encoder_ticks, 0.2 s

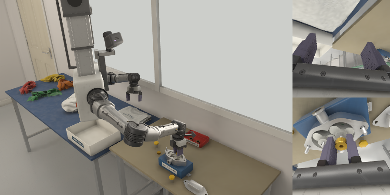R joints 85 73 -105 105 83 -72 -163, 452 -439 133, 0 0 -100, 29 -96 0, 23. L joints 33 57 -39 136 85 -95 117, 326 221 190, -13 -32 -94, 79 -61 9, 94. Torso joints 424. Base. Camera -3 -1705 1173, 19 87 -45, 97 -25 -6
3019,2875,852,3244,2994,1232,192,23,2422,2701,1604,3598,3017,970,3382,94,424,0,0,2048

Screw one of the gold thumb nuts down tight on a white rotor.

3015,2874,851,3242,2992,1236,192,13,2422,2701,1604,3598,3017,970,3382,94,424,0,0,2048
